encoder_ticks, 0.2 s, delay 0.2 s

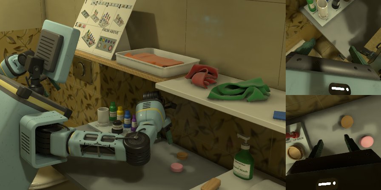R joints 121 56 -70 102 77 -93 43, 593 -327 86, 33 0 -95, 0 -100 0, 69. L joints 95 82 -14 139 119 -83 8, 354 256 206, 35 -51 -79, -82 -58 0, 110. Torso joints 264. Base. Camera -514 -1551 832, 60 74 -31, 78 -63 0
3428,2688,1253,3204,2928,991,2534,69,3125,2986,1884,3635,3403,1107,2141,110,264,0,0,2048

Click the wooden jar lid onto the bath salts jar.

3420,2708,1242,3100,2920,1019,2463,69,3120,2990,1884,3636,3402,1111,2138,110,265,0,0,2048
